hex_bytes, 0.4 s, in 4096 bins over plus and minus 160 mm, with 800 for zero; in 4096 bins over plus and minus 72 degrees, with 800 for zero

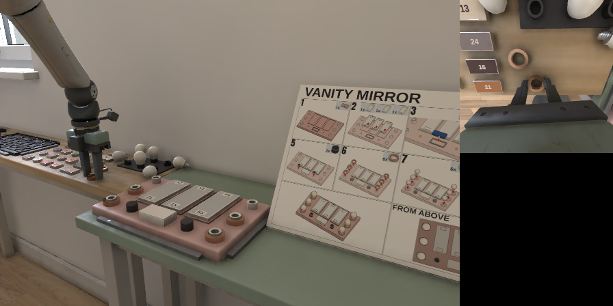R -378 326 867, 0 100 0, 89 0 -46, 35. Base. Camera 1061, 0 30 95, 100 1 0

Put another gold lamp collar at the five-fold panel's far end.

7FD8526C2800800800FEC800800800
